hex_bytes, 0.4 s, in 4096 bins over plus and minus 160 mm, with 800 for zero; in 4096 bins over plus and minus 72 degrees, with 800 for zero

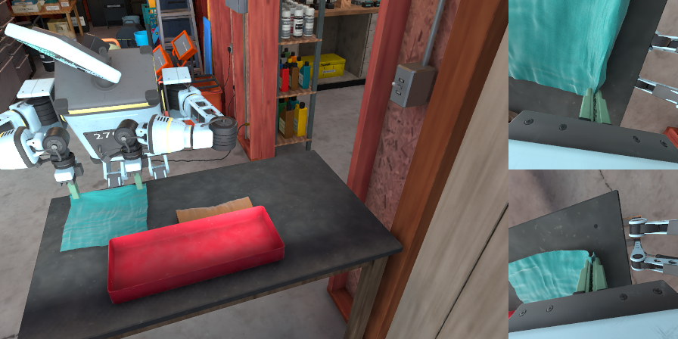R -618 738 924, 1 100 -4, -26 4 96, 2. L -412 737 975, 1 100 -4, -24 4 97, 2. Base. Camera 782, 0 57 82, 100 0 0

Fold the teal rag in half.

7FE7943EB7E780E802F697ED7983EB7EC7F780CF6D800800800
